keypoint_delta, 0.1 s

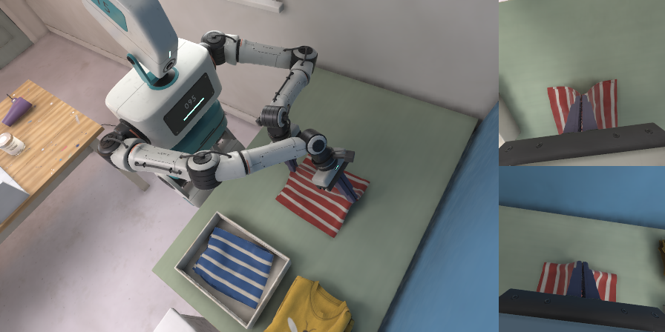R 149 913 381, 43 85 -31, -59 0 -81, 3. L -27 917 513, 14 98 -11, 59 0 80, 4. Base. Camera 1004, -17 85 50, 98 20 0

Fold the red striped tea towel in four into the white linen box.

R498477499497499497502499504 L497476500497500498502501505 B500500500
